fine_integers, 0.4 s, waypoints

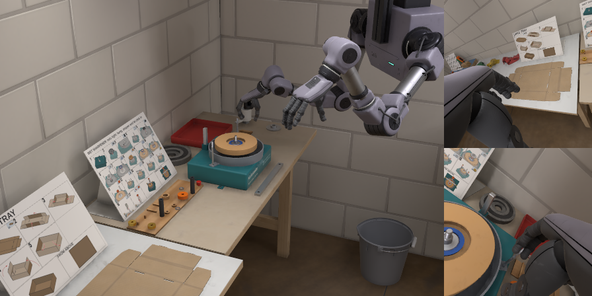R 482 -372 210, 2 1 -100, 76 -65 1, 46, tips 15 16 124, 23 77 125, 5 77 125, -11 40 66, -27 38 60. L 593 425 527, 0 0 -100, -100 0 0, 96, tips 15 12 123, 26 -105 124, 5 -106 125, -16 -106 122, -40 -102 103. Base. Camera 1286 1891 1202, -26 -86 -43, -96 29 -1
48209,-37204,21001,-28516,-13147,-326,4586,1492,1624,12444,2321,7705,12524,500,7715,12547,-1128,3994,6644,-2703,3752,5952,59277,42487,52745,22206,-22213,9,9600,1503,1198,12309,2592,-10543,12443,500,-10620,12530,-1612,-10634,12168,-3973,-10203,10318,0,0,0

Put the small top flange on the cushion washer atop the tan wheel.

38382,-49498,15800,-30713,-6687,58,4567,1500,1650,12444,2290,7677,12521,500,7678,12541,-1128,4073,6586,-2707,3770,6018,59273,42468,52732,22214,-22216,1,9600,1500,1197,12309,2592,-10543,12444,500,-10619,12530,-1612,-10633,12168,-3972,-10202,10318,-17,-10,-3
